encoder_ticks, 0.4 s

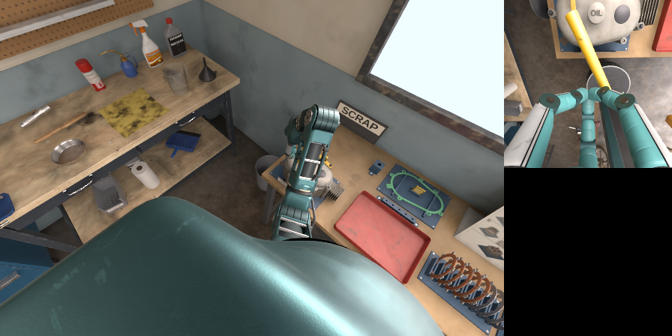R joints -27 29 107 20 -101 158, 474 245 309, 0 -1 -100, -51 -86 0, 0, tips 0 -8 152, 7 4 152, -7 4 153. Torso joints 841. Base. Camera 77 49 900, 36 37 -86, 72 -69 0
1736,2381,3268,2276,903,3846,0,0,-8,152,7,4,152,-7,4,153,841,0,0,2048

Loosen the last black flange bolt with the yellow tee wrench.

1731,2436,3186,2194,956,3930,42,0,-29,152,26,15,153,-25,14,153,841,0,0,2048
